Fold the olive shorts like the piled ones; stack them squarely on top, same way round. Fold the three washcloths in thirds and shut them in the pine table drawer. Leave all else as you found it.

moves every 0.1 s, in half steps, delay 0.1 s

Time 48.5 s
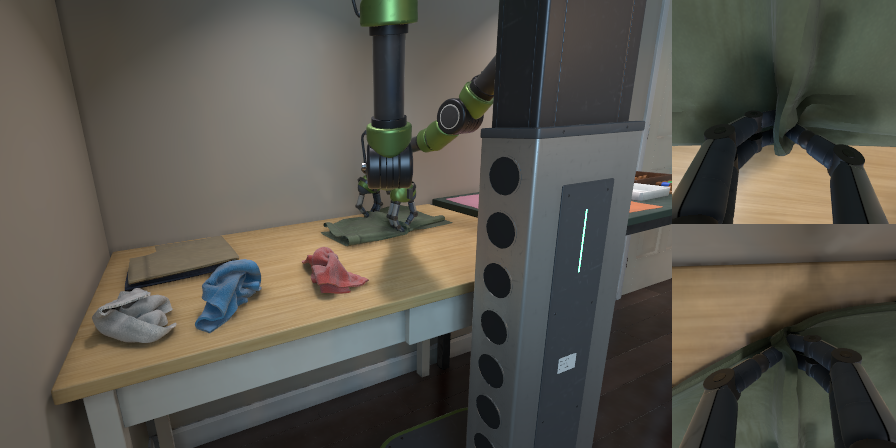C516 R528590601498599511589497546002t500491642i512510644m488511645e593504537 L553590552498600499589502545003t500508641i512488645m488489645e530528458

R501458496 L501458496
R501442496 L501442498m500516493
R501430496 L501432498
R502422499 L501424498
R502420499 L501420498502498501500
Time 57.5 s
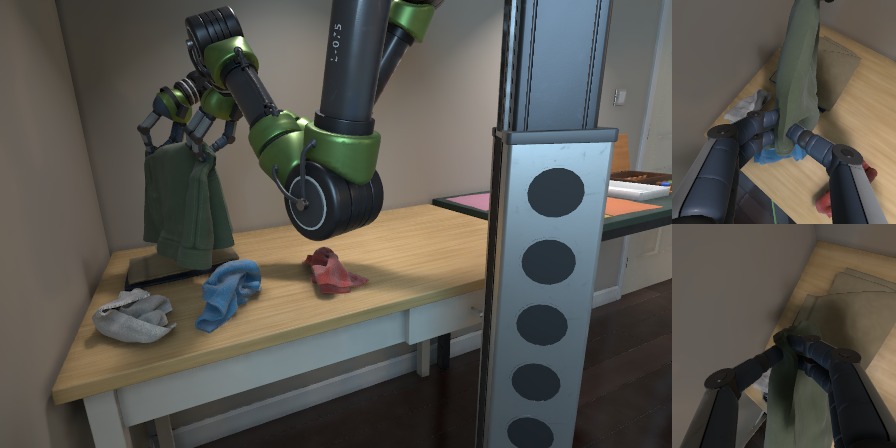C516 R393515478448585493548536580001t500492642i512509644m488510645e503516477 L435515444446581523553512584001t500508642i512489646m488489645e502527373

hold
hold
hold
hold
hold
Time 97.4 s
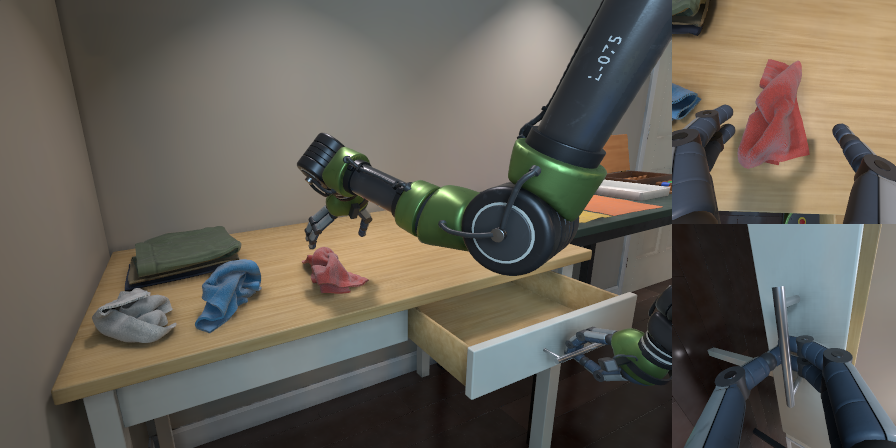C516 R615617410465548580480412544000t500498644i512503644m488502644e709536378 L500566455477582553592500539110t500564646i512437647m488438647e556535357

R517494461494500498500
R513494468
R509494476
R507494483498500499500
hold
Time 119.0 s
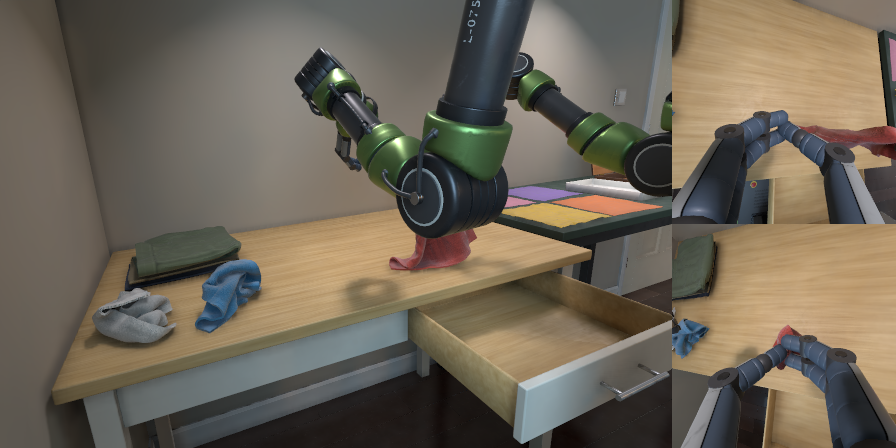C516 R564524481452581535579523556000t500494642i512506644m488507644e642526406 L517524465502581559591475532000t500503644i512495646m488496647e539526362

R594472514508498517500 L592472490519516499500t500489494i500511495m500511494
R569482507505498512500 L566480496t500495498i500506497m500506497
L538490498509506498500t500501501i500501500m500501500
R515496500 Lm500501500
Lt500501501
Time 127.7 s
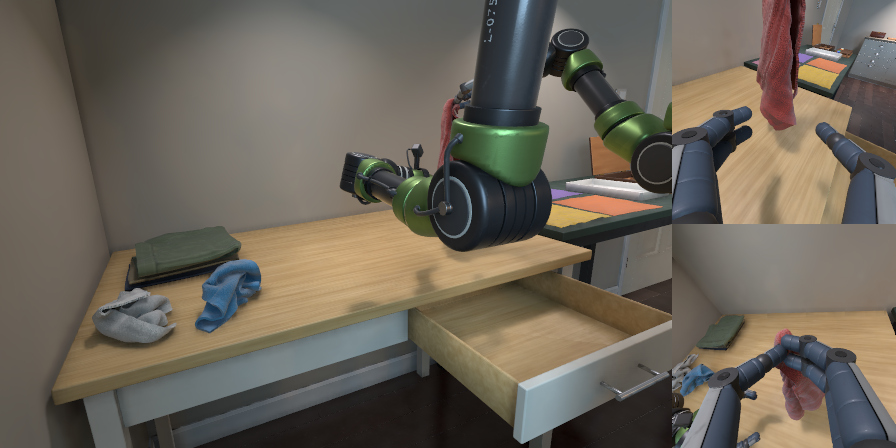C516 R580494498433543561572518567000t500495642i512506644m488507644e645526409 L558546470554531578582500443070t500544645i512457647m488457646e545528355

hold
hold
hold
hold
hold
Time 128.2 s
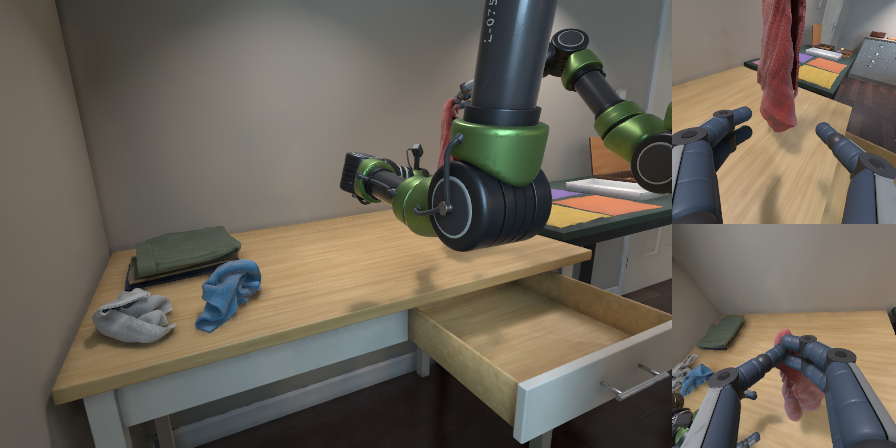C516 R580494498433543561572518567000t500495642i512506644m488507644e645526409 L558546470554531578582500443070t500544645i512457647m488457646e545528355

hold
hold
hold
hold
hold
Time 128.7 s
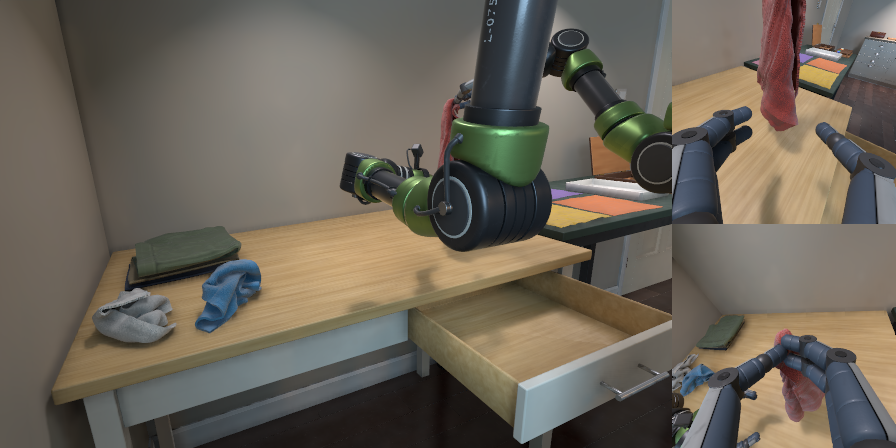C516 R580494498433543561572518567000t500495642i512506644m488507644e645526409 L558546470554531578582500443070t500544645i512457647m488457646e545528355

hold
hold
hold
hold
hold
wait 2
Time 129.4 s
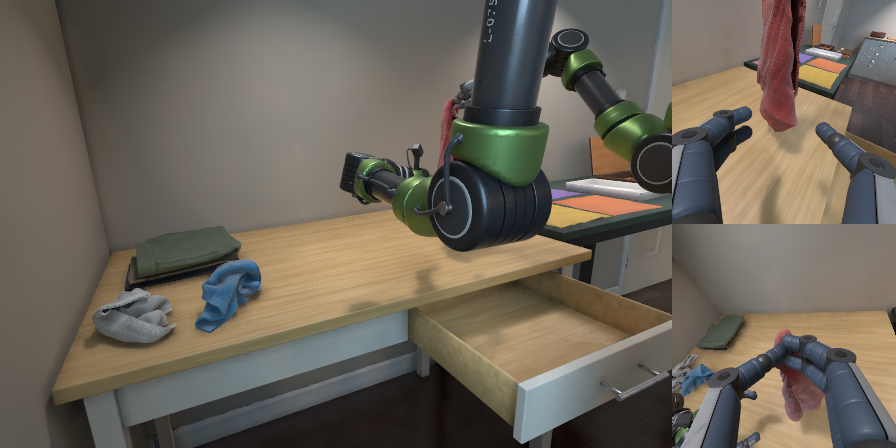C516 R580494498433543561572518567000t500495642i512506644m488507644e645526409 L558546470554531578582500443070t500544645i512457647m488457646e545528355

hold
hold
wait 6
L497498497498500499500t500492500i500508500m500508500
L492498498494498498500t500499500i500501500m500501500
L488496497490496497500t500492500i500506500m500506500
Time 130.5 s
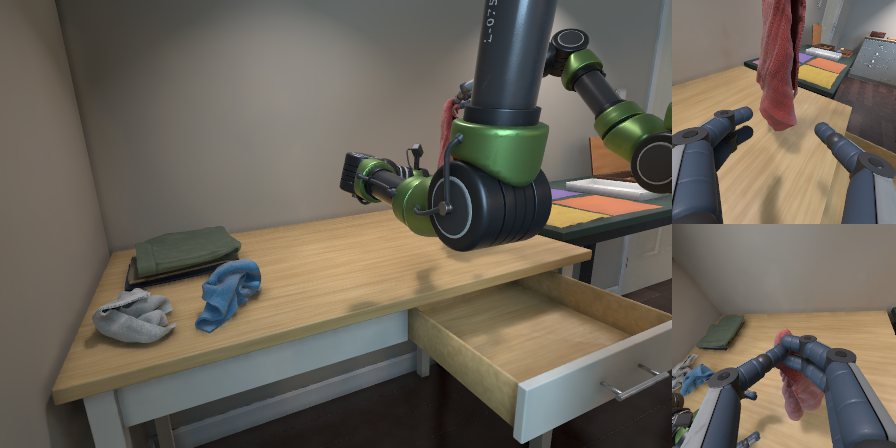C516 R580494498433543561572518567000t500495642i512506644m488507644e645526409 L558546470554531578582499443062t500540645i512461647m488461646e545527356

L484496498484494498500t500497500
L478494496480494497500t500495500i500505500m500505500
L474494497476492495500t500495500i500505500m500505500
L468494495473490492500t500495500i500505500m500505500
L466494497469488491500t500495499
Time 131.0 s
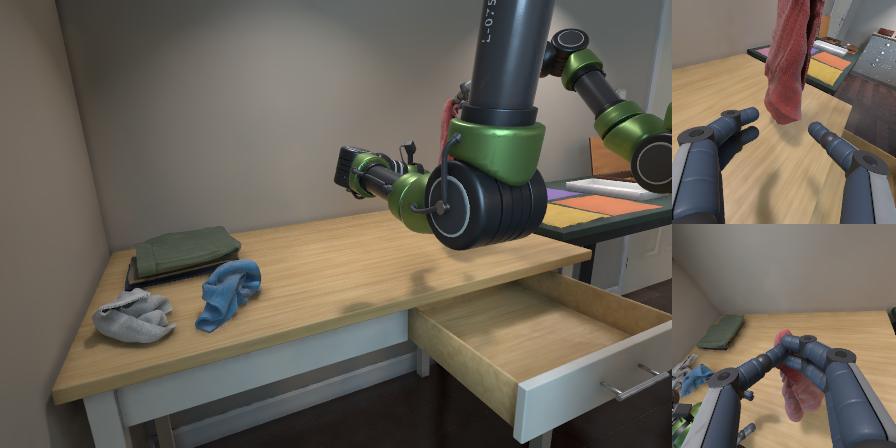C516 R580494498433543561572518567000t500495642i512506644m488507644e645526409 L553545469552540576585490448051t500534646i512466647m488466646e544527357

L464492496467486491500t500485496i500512498m500512498
L464492496465486490500t500496500i500503500m500503500
L464492496465486492500t500502501i500499500m500499500
L465492499465486492500t500507502i500496501m500496501
R499498496500498500500 L467492499465486492500
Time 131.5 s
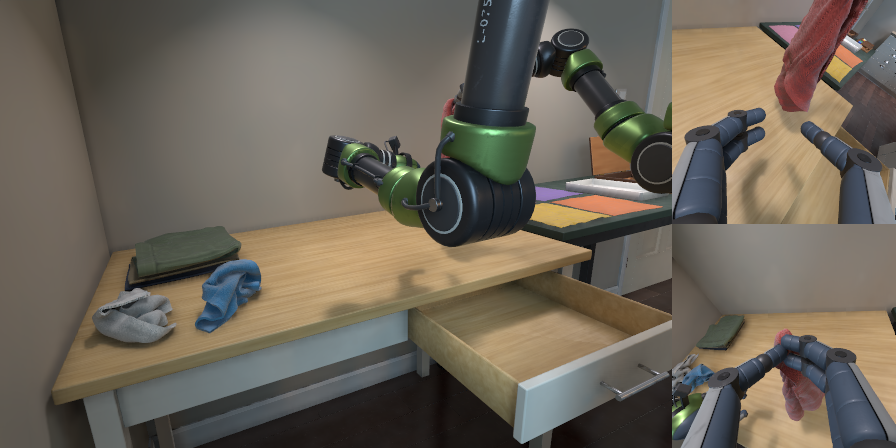C516 R579494498433543561572518567000t500495642i512506644m488507644e645526409 L546545469548554570588474460043t500530645i512470646m488470646e542527360

R498498493500496500500 L469494500463486490500
R496498491500494500500 L471494500463486490500
R496498491 L471494500463486490500
R495498488500494500500 L473492501465486492500
R494498486500492500500 L473492501465486492500
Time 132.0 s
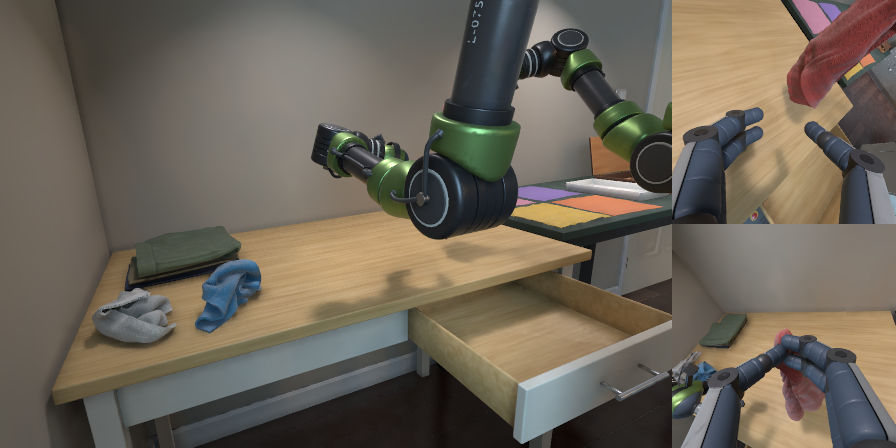C516 R579494497432543559570518569000t500495642i512506644m488507644e645526410 L540544469546567559589460476045t500532645i512469647m488470646e539526364

R492496483500490500500 L474492503465486492500
R491496481500488500500 L476494504465486492500
R491496481500488500500 L476494504465486492500
R491498481500488500500 L478494504465486492500
R489498480500486500500 L478494504465486490500
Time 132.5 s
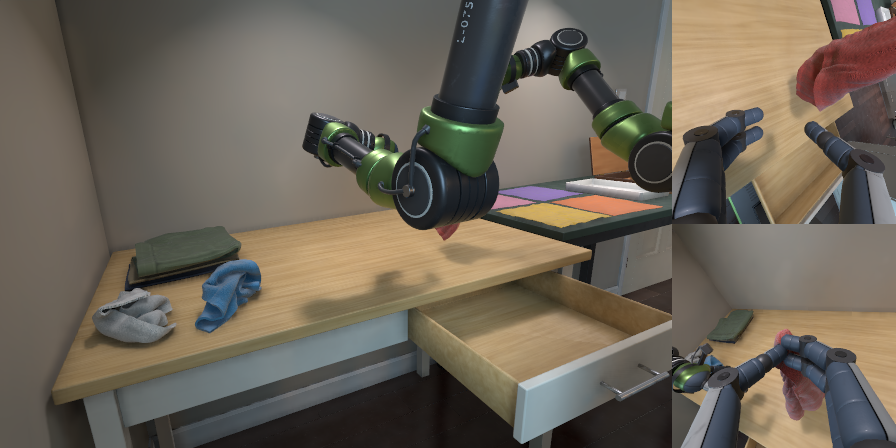C516 R577494493428544554565518574000t500495642i512506644m488507644e645526410 L535543470545577546588452495045t500532645i512469647m488470646e535524370

R489496480500486500500 L480494505465486490500
R488496478500484500500 L482494505465486490500
R486496477500484500500 L484494506463486492500
R486496475502484501500 L486494506463486492500
R486496475502484501500 L488494507463486492500
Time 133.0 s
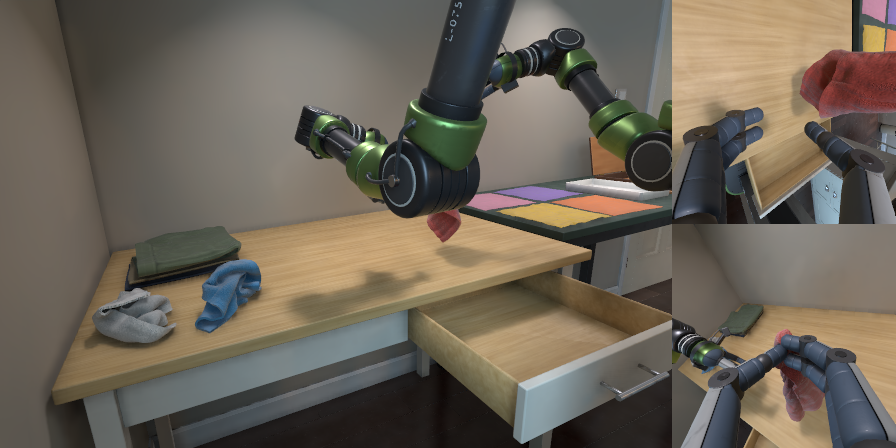C516 R574493489423544546558518580000t500495642i512505644m488507644e644525412 L532543471546583531584448515045t500532645i512469647m488470646e532522376

R486496475500484500500 L487494509465486492500
R486496475500482500500 L490496507465486492500
R486496475500482500500 L489496509465486490500
R486496475500484500500 L492496508465486490500
R486496475500484500500 L491496510465486490500
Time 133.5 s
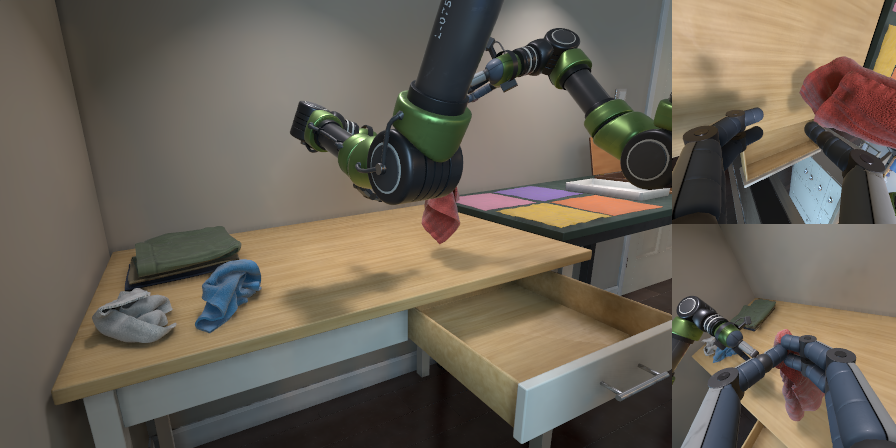C516 R571493485418544537548517586000t500495642i512505644m488506644e643525413 L529542472549586515578449536045t500532645i512469647m488470646e529518383

R486496475500484500500 L493496509465486492500
R486496475500484500500 L495496511465486492500
R488496478500484500500 L497496512465486492500
R488496478500484500500 L497496512465486492500
R488496478500484500500 L499496512465486492500
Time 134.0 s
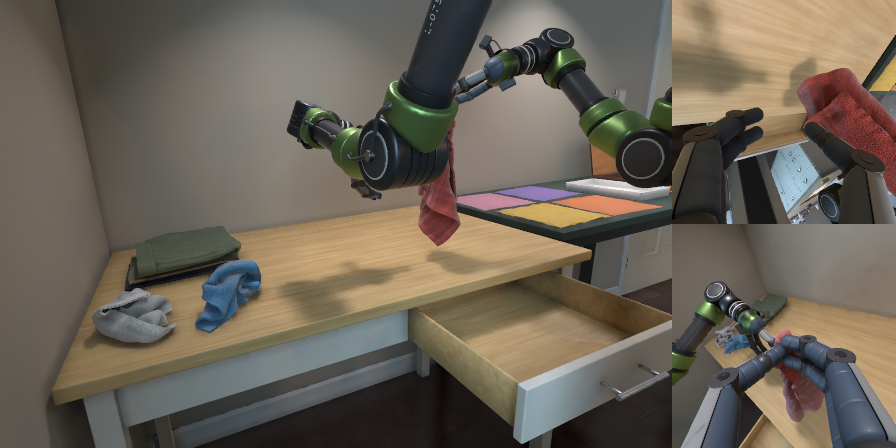C516 R568492481415544529539517590000t500495642i512505644m488506644e642524415 L528542474554584499571455554045t500532645i512469647m488470646e526514389

R488496478500484500500 L499496512465486492500
R488496478500486500500 L501496513465486492500
R489496478500486500500 L503496511465486492500
R489496480500488500500 L505496512465486490500
R490496483500488500500 L507496512465486490500
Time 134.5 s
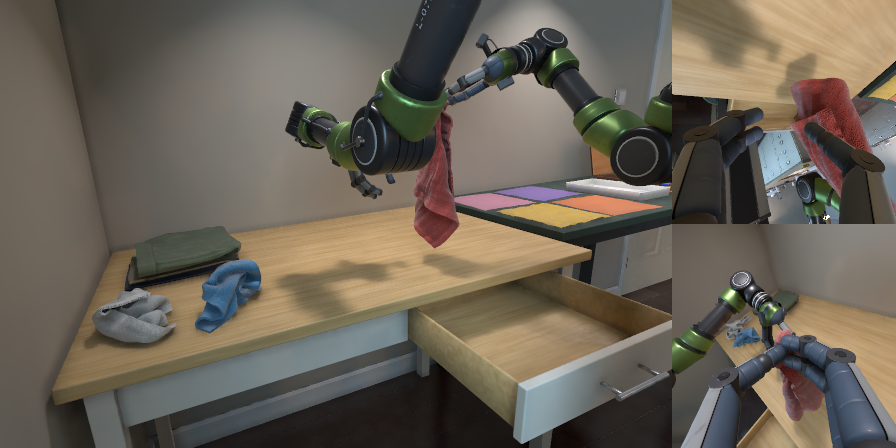C516 R566492477412544520530517594000t500495642i512505644m488506644e641523417 L528541477559579484563467570045t500532645i512469647m488470646e523510396

R492498483500490500500 L506498514465486490500
R492498485500490500500 L506498514465486492500
R492498485500490500500 L508498515465486492500
R492496485500490500500 L510496515465486492500
R492498485500490500500 L512498516465486492500
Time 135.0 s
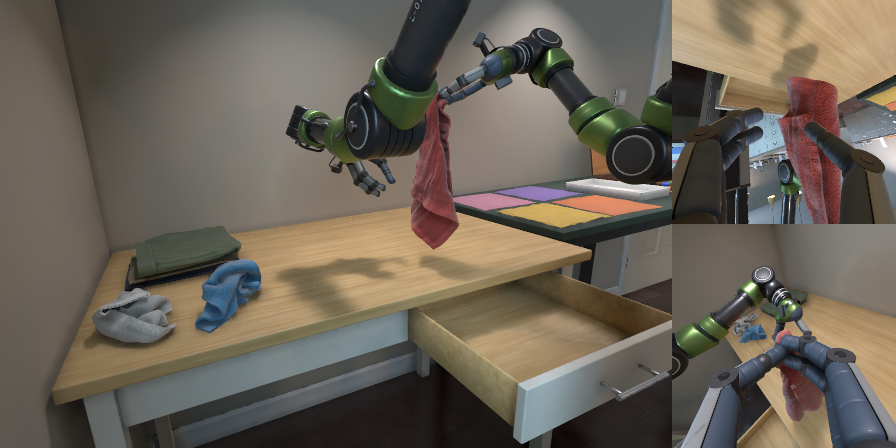C516 R564492474411544514524518595000t500495642i512505644m488506644e640523418 L530541480566570472555481582045t500532645i512469647m488470646e521504403

R495498488 L512498516467486493500
R496498491 L511498513471488494500
L512498510475490493500
L510498507479492494500
L509498505485492496500
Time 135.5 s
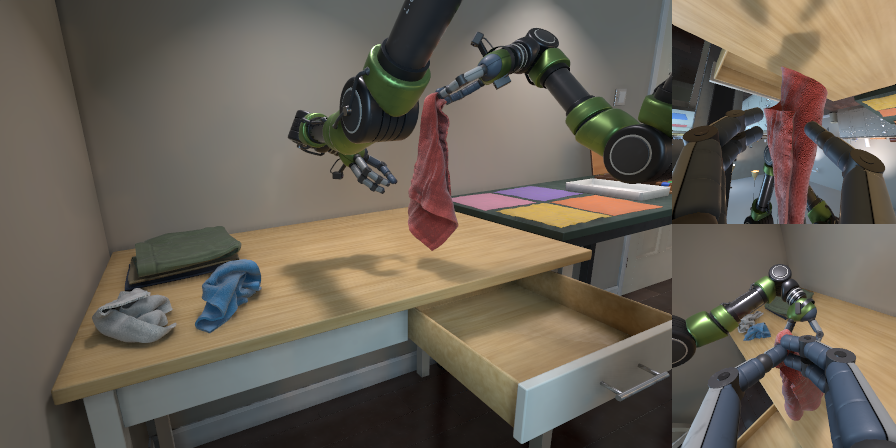C516 R563492473411544512521518596000t500495642i512505644m488506644e639523419 L532541482572560464548496588045t500532645i512469647m488470646e520499408

L505498504488494499500
L504498501
hold
hold
hold
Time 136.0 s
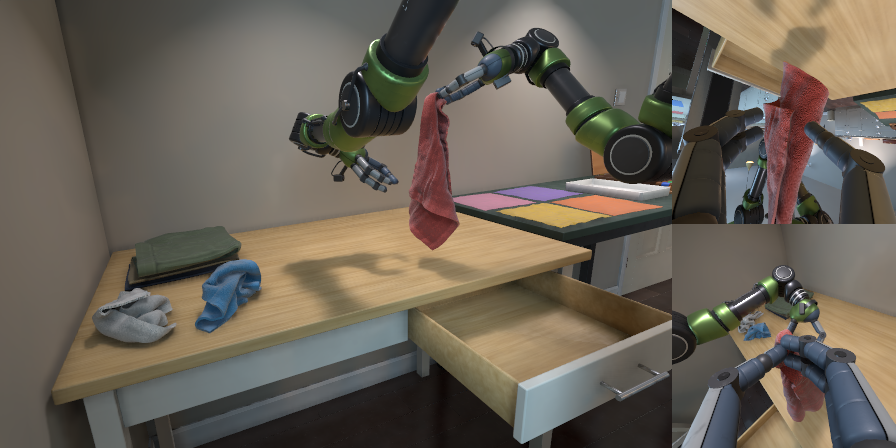C516 R563492473411544512521518596000t500495642i512505644m488506644e639523419 L533541483573558463545500589045t500532645i512469647m488470646e520497410

hold
hold
hold
hold
hold
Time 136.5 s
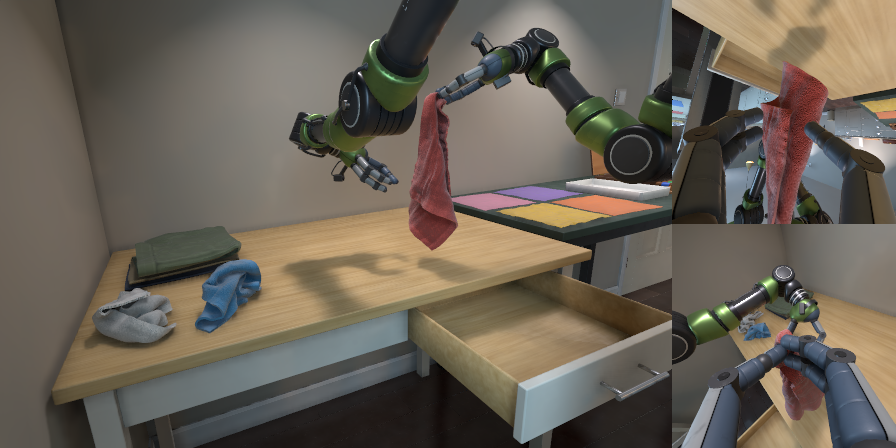C516 R563492473411544512521518596000t500495642i512505644m488506644e639523419 L533540483573558463545500589045t500532645i512469647m488470646e520497410

hold
hold
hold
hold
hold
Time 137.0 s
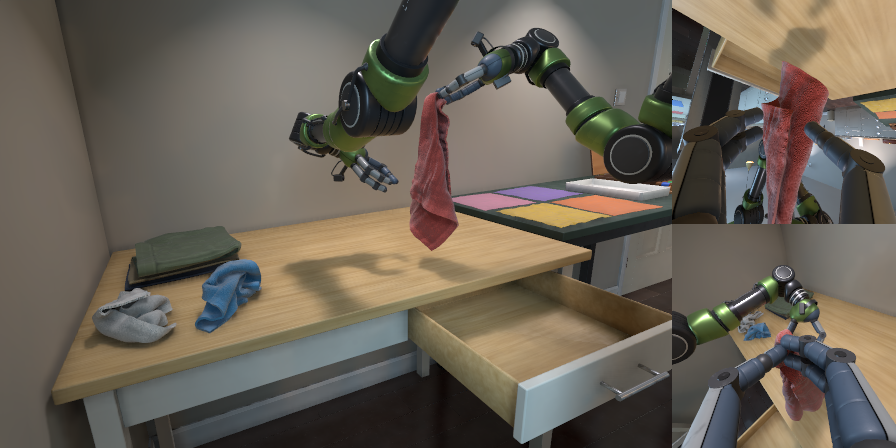C516 R563492473411544512521518596000t500495642i512505644m488506644e639523419 L533540483573558463545500589045t500532645i512469647m488470646e520497410

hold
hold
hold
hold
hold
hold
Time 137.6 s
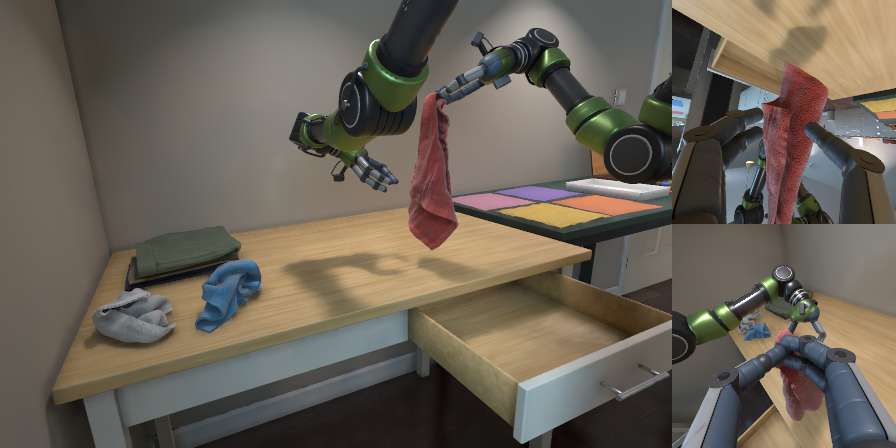C516 R563492473411544512521518596000t500495642i512505644m488506644e639523419 L533540483573558463545500589045t500532645i512469647m488470646e520497410

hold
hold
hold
L505496497500502500500t500498500i500502500m500501500
L507494496500504500500t500491498i500507499m500507499
L512494493500508500500t500498500i500502500m500502500
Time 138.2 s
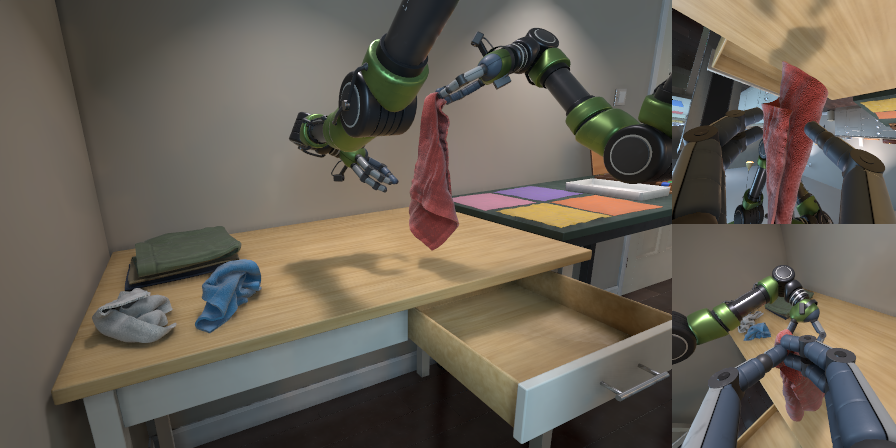C516 R563492473411544512521518596000t500495642i512505644m488506644e639523419 L533540483573558463546500589044t500531645i512470647m488470646e520497410

L515494492502510501500t500490498i500508499m500508499
L520494489502514501500t500502501i500500501m500500501
L524494488501516502500
L527494487501518502500i500497500
L527496485501518502500
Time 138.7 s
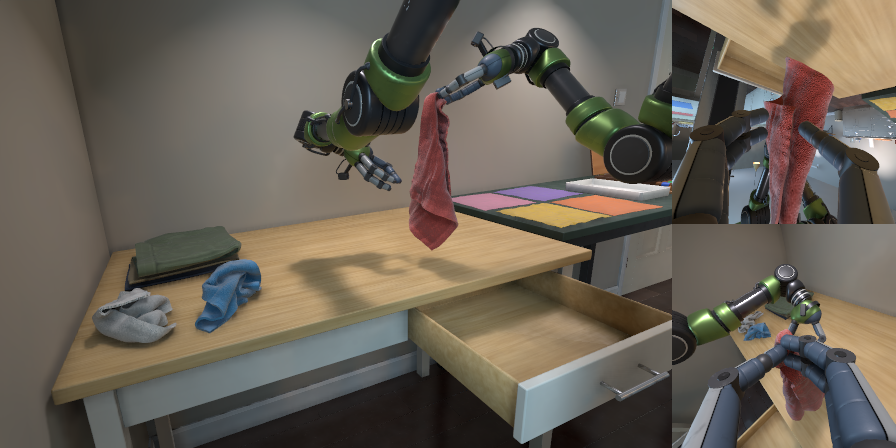C516 R563492473411544512521518596000t500495642i512505644m488506644e639523419 L536540482569558457553500585036t500527645i512474647m488474647e522497411

L527498485501520502500m500499500
L528500483501520502500
L527504485501520502500
L526506482502518501500
L526510480502514501500
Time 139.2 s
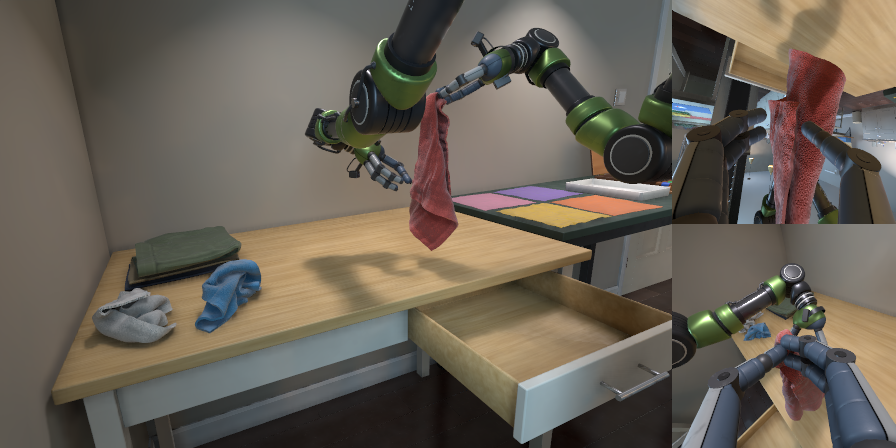C516 R563492473411544512521518596000t500495642i512505644m488506644e639523419 L541540479562560449563500578038t500528645i512473646m488473647e525496413

L527512478
L525514478
L520512481
L517512484
L512508487
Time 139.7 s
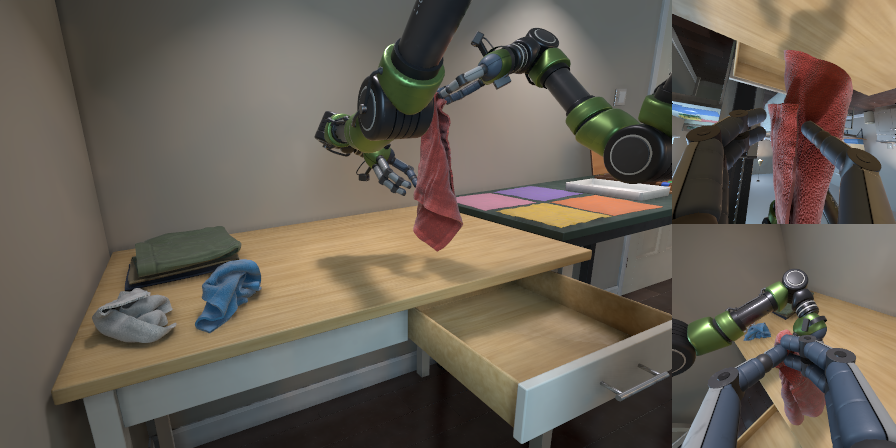C516 R563492473411544512521518596000t500495642i512505644m488506644e639523419 L545542476560560447567500574038t500528645i512473646m488473647e527500410

hold
hold
L503500497
hold
hold
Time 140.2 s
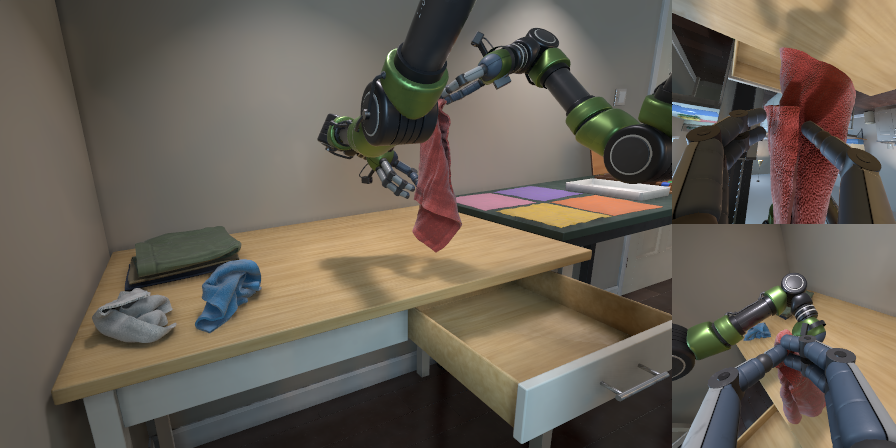C516 R563492473411544512521518596000t500495642i512505644m488506644e639523419 L547544475560560447567500574038t500528645i512473646m488473647e528501409

hold
hold
hold
hold
hold
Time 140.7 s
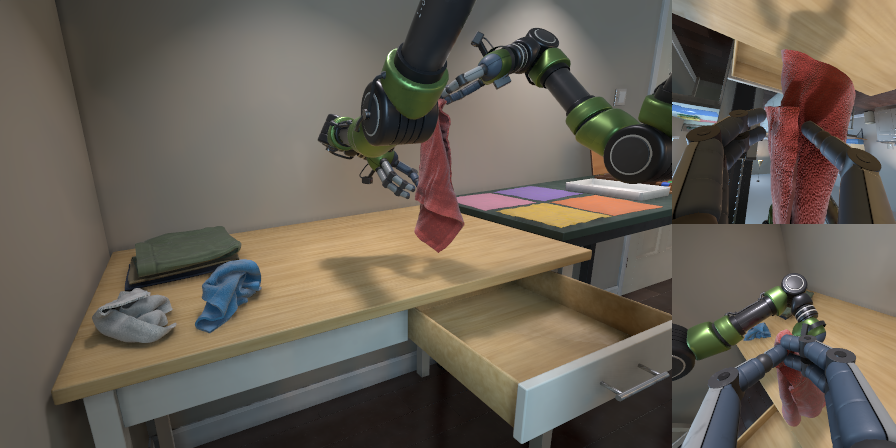C516 R563492473411544512521518596000t500495642i512505644m488506644e639523419 L547544475560560447567500574038t500528645i512473646m488473647e528501409

hold
hold
hold
hold
hold
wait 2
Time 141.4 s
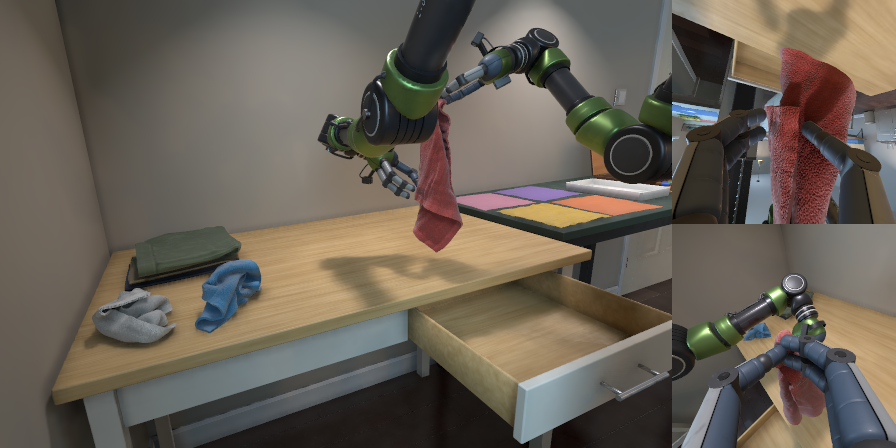C516 R563492473411544512521518596000t500495642i512505644m488506644e639523419 L547544475560560447567500574038t500528645i512473646m488473647e528501409

hold
hold
L504498495
L507500491
L510500488
L512502487t500498500i500502500m500502499
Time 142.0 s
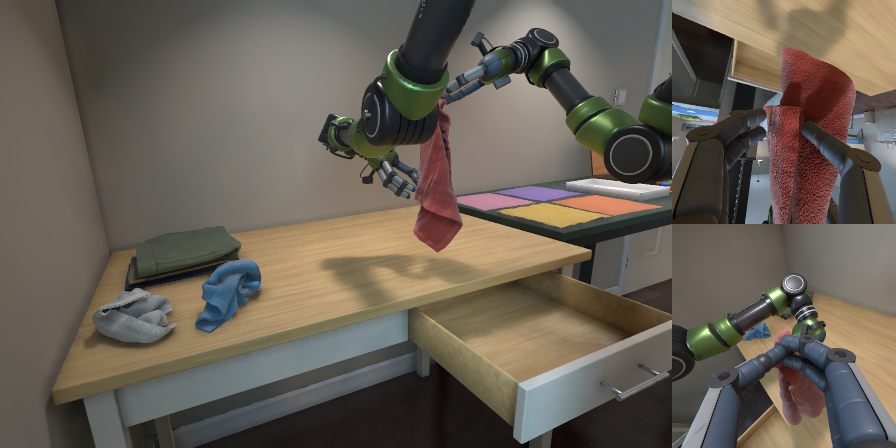C516 R563492473411544512521518596000t500495642i512505644m488506644e639523419 L547544474560560447567500574038t500528645i512473646m488473647e529502408

L512502487t500496499m500504499
L511502489t500497500i500503500m500504500
L509500490t500496499m500503499
L508500492t500488497i500509498m500509498
L507500491t500478492i500517495m500517495
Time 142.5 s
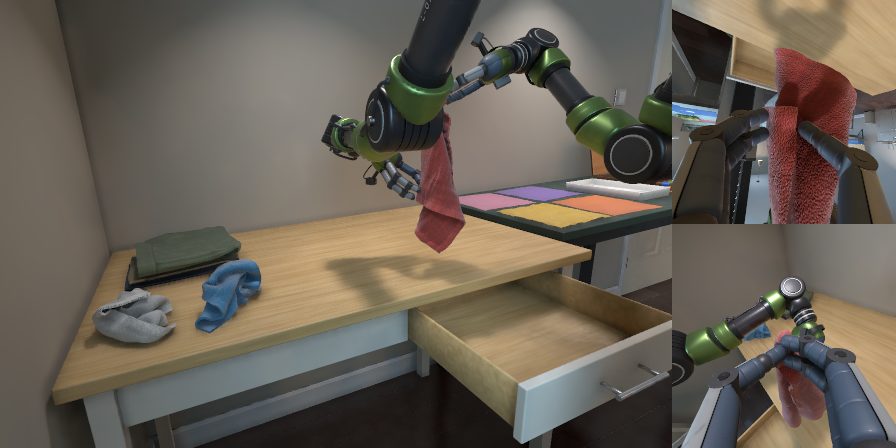C516 R563492473411544512521518596000t500495642i512505644m488506644e639523419 L549544472560560447567500574028t500522644i512477646m488478646e530504406

L507500491t500477490i500519494m500518494
L504500493t500486494i500513496m500513496
Lt500498501i500504500m500504500
Lt500502503i500500501m500501501
Lt500504504i500498502m500499502
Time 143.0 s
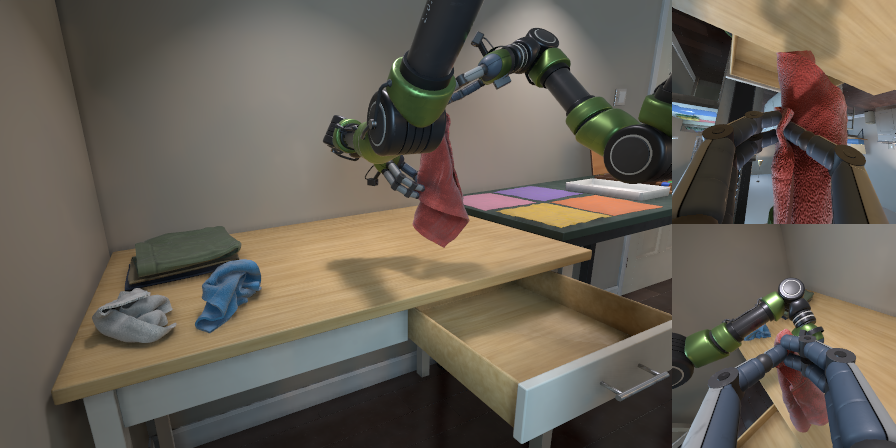C516 R563492473411544512521518596000t500495642i512505644m488506644e639523419 L550545472560560447567500574001t500508640i512489644m488489644e530505405

Lt500504503
Lt500504502m500499501
Lt500503502i500498502m500499501
hold
Lt500502501m500499501
